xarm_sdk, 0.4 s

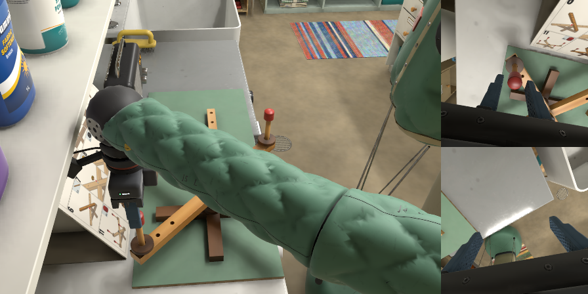R 733 -331 270, 0 0 -100, 0 -100 0, 110. L 653 587 202, 0 0 -100, 31 -95 0, 36. Camera 399 1017 769, 17 -73 -66, -97 -24 1
right.set_servo_cartesian([733.1, -331.4, 270.5, 179.9, 0.1, 0.0])
right.set_gripper_position(850)
left.set_servo_cartesian([652.6, 587.3, 201.6, -179.8, -0.2, 18.2])
left.set_gripper_position(280)

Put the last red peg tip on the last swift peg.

left.set_servo_cartesian([618.0, 575.9, 269.2, -179.8, -0.2, 18.2])
